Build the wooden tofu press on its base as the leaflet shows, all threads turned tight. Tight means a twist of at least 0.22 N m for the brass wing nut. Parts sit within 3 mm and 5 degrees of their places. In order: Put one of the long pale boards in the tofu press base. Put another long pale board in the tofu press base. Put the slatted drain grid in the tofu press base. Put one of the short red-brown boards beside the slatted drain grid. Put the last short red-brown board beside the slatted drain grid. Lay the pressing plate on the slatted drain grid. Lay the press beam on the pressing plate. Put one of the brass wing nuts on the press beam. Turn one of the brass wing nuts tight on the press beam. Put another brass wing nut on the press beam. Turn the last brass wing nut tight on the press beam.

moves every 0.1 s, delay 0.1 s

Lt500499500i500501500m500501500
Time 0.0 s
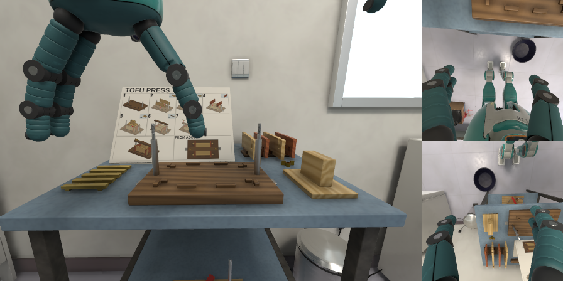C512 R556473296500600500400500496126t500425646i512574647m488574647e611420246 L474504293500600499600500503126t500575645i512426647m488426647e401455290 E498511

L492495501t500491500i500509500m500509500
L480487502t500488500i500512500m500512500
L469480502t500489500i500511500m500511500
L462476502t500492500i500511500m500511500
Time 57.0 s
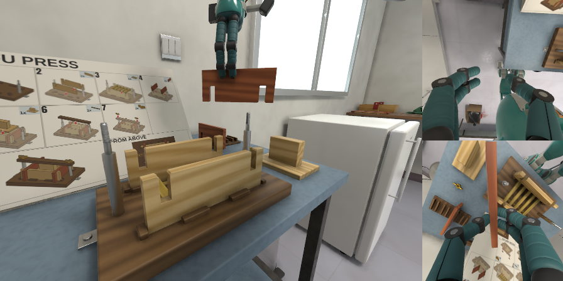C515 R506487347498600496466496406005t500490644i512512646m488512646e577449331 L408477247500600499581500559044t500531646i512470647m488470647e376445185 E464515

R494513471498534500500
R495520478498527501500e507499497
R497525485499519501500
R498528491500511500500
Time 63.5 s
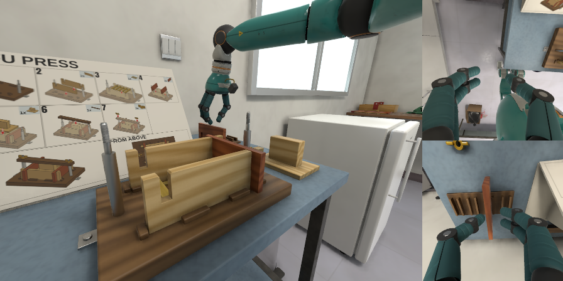C515 R499519393486597520419500442026t500478645i512521646m488521646e567462336 L408477247500600499581500559044t500531646i512470647m488470647e376445185 E464515

hold
hold
R501509504
R502519507499500501500
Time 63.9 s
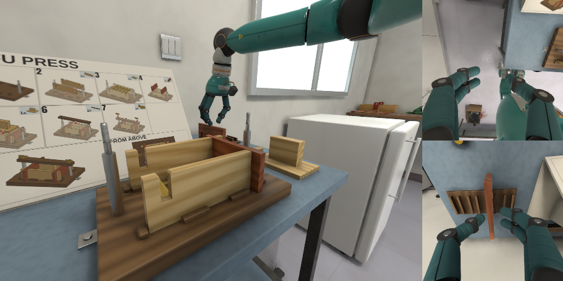C515 R499520394485597522419501442026t500478645i512521646m488521646e567463337 L408477247500600499581500559044t500531646i512470647m488470647e376445185 E464515

R502523505
R501520502
R500512500
hold
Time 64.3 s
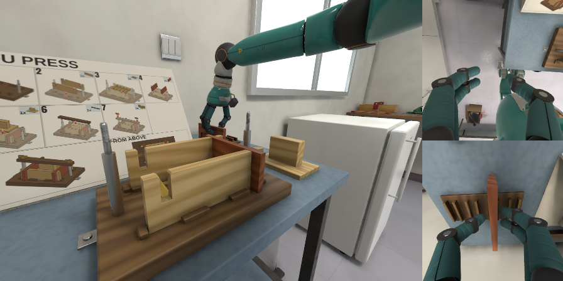C515 R500528396485597520419499442026t500478645i512521646m488521646e566466337 L408477247500600499581500559044t500531646i512470647m488470647e376445185 E464515

hold
Rt500504500i500497500m500496500
Ri500496500
Rt500505500i500496500m500495500
Rt500504500i500496500m500495500
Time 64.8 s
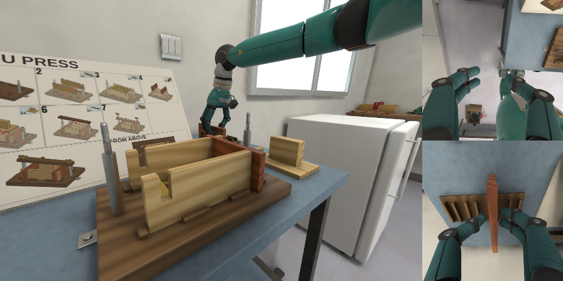C515 R500529396485597521419500442021t500481645i512519646m488519646e566467337 L408477247500600499581500559044t500531646i512470647m488470647e376445185 E464515

Rt500504500i500496500m500495500
Rt500504500i500496500m500495500
Rt500504500i500496500m500495500
Rt500504500i500496500m500495500
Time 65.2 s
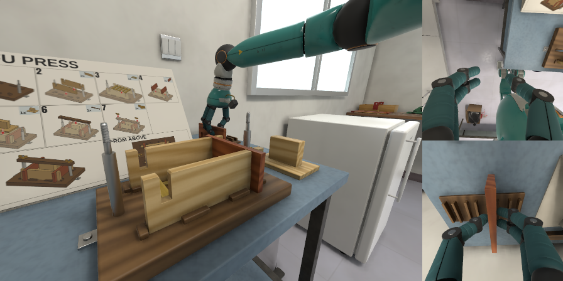C515 R500529396485597521419500442011t500485645i512514646m488513647e566467337 L408477247500600499581500559044t500531646i512470647m488470647e376445185 E464515

Rt500499500i500495500m500500499
Rt500508496i500494498m500493497
Rt500525486i500482491m500481490
Rt500538474i500472484m500470484
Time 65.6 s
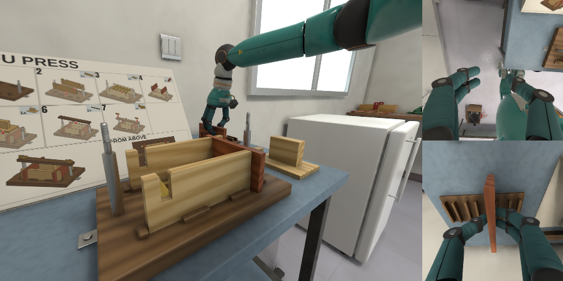C515 R500529396485597521419500442008t500486645i512511647m488511646e566467337 L408477247500600499581500559044t500531646i512470647m488470647e376445185 E464515

Rt500539471i500469481m500468481
hold
Rt500537472
Rt500537473
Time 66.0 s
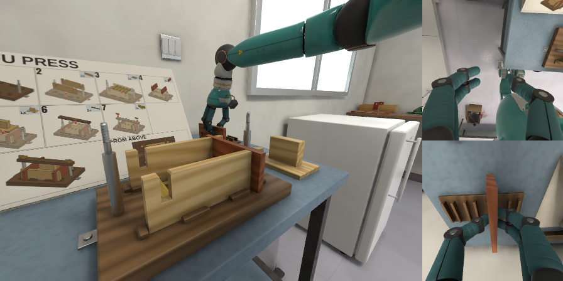C515 R500529396485597521419499442005t500489644i512511646m488511646e566467337 L408477247500600499581500559044t500531646i512470647m488470647e376445185 E464515

Rm500467481
R500497500
R500486500
R500472499
R502465495500496500500
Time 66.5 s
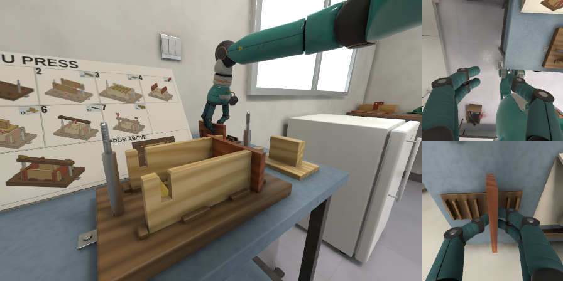C515 R500525396485597521419499442005t500489644i512511646m488511646e566466337 L408477247500600499581500559044t500531646i512470647m488470647e376445185 E464515

R504465488500490500500e512482495
R508468478500481500500
R511472469500473500500
R514481462499467500500
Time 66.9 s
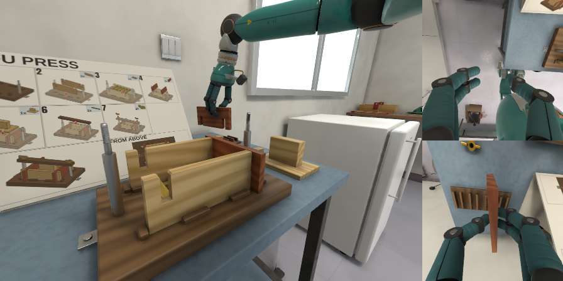C515 R502510389481597517432500426005t500489644i512511646m488511646e571459335 L408477247500600499581500559044t500531646i512470647m488470647e377445185 E464515

R515489458499463500500
R514493457499462500500
R513494457499462500500
R511495458498462500500
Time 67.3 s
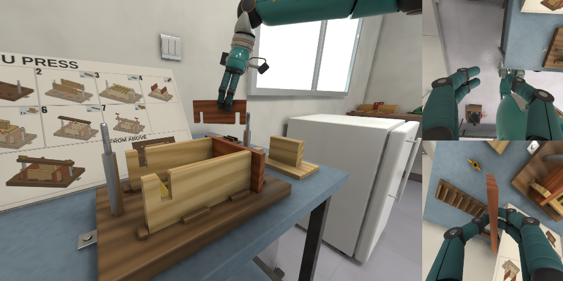C515 R508505371475597505480500402005t500489644i512511646m488511646e584455329 L408477247500600499581500559044t500531646i512470647m488470647e376445185 E464515

R507495460498462500500
R502495461499462500500
R498494462499461500500
R493494464499461500500e492498504
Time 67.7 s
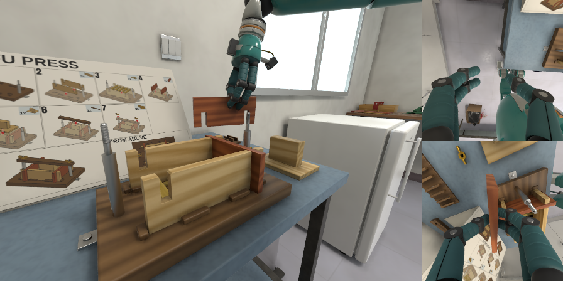C515 R511503353477597489537498407005t500489644i512511646m488511646e590453325 L408477247500600499581500559044t500531646i512470647m488470647e376445185 E464515

R488494465499462500500t500536474i500468480
R483494466499462500500
R478494468499462499500
R473494469499462499500
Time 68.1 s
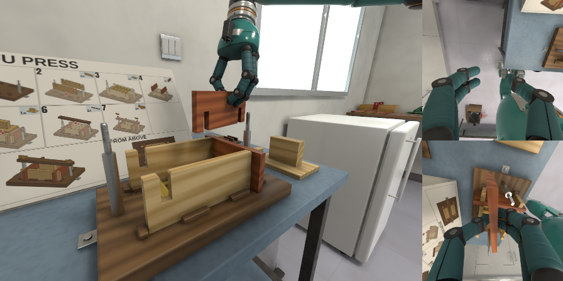C515 R505500337487596477581497442005t500489644i512511646m488511646e585453328 L408477247500600499581500559044t500531646i512470647m488470647e376445185 E464515

R469494470500463500500
R465494471500463500500
R462494472499462499500e443504513
R461494472499462499500e441499508
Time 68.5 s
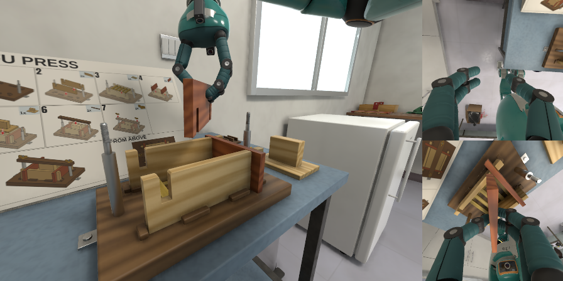C515 R492498324502596474600497495005t500489644i512511646m488511646e566457336 L408477247500600499581500559044t500531646i512470647m488470647e376445185 E464515

R462495472500463500500e444486501
R465501474500466500500e451485497
R470507477500470500500e456487494
R481518485500480500500e474496496
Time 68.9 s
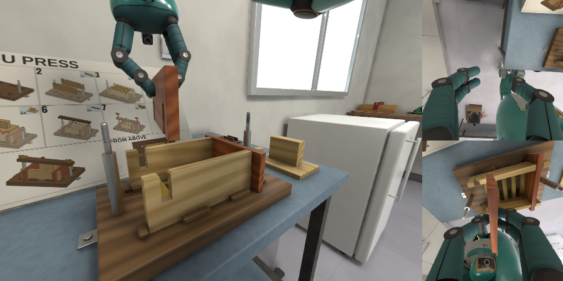C515 R476497313516596478588496547005t500489644i512511646m488511646e542453337 L408477247500600499581500559044t500531646i512470647m488470647e376445186 E464515

R491522493500491501500e489504499
R498517499e498507501
R500506500e499501500
R500500500500500500500e500499500
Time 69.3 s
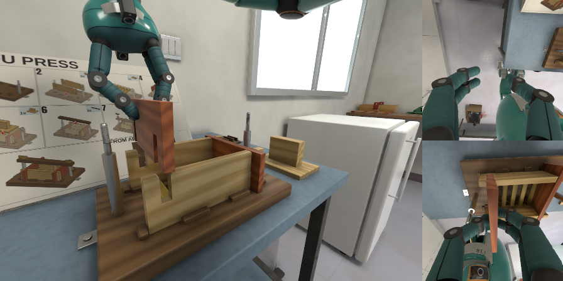C515 R473505310519596481581496559005t500489644i512511646m488511646e534454336 L408477247500600499581500559044t500531646i512470647m488470647e376445185 E464515

hold
hold
R499502502500500499500
R498507502501500498500
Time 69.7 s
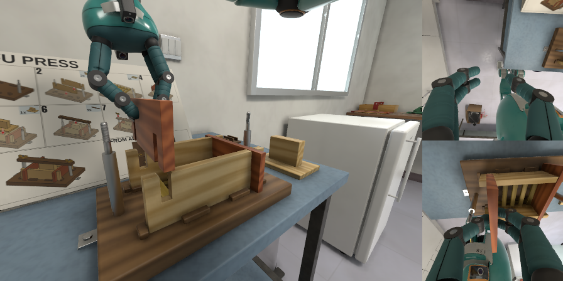C515 R472504310519596481581496559005t500489644i512511646m488511646e534453336 L408477247500600499581500559044t500531646i512470647m488470647e376445185 E464515

R498513501501500498500
R499517501
R500520501
R500520500
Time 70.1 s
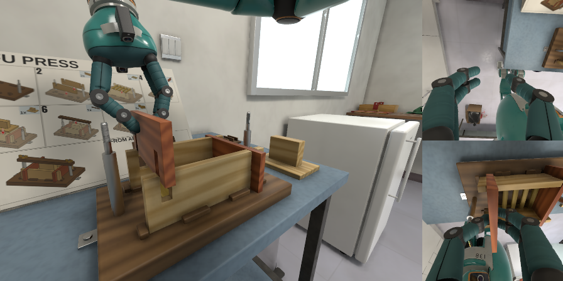C515 R472510311521596481581494559005t500489644i512511646m488511646e533456336 L408477247500600499581500559044t500531646i512470647m488470647e376445185 E464515

R500513500
hold
hold
hold
R500503500500499500500t500536475i500468479m500467480
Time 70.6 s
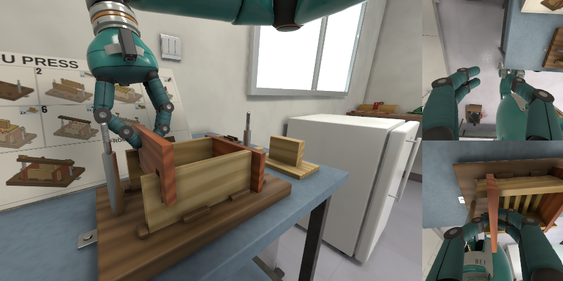C515 R472515311521596481581494559005t500489644i512511646m488511646e533459337 L408477247500600499581500559044t500531646i512470647m488470647e376445185 E464515

R500506500
R500508500
R499507500
R500505500
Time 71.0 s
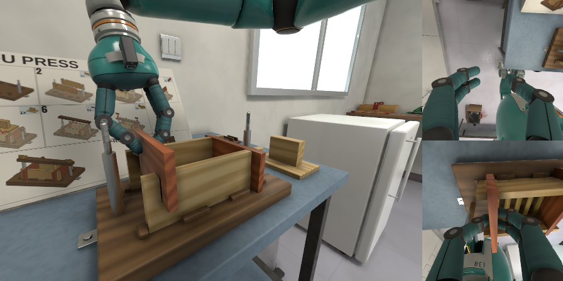C515 R472518311521596482580494559005t500489644i512511646m488511646e532460337 L408477247500600499581500559044t500531646i512470647m488470647e376445185 E464515

R500502500
hold
hold
R500507500499500501500
R500513500
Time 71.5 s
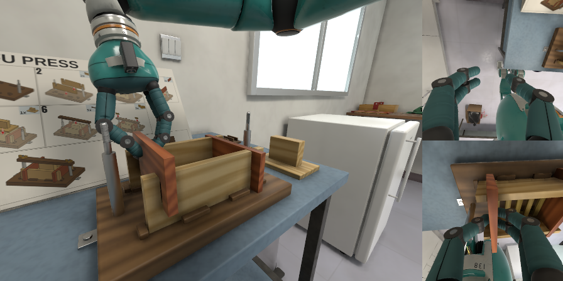C515 R472519311521596481580494559005t500489644i512511646m488511646e533461337 L408477247500600499581500559044t500531646i512470647m488470647e376445185 E464515

R500513501499500501500
R500509500
R500508500500500499500
R500507500501500498500
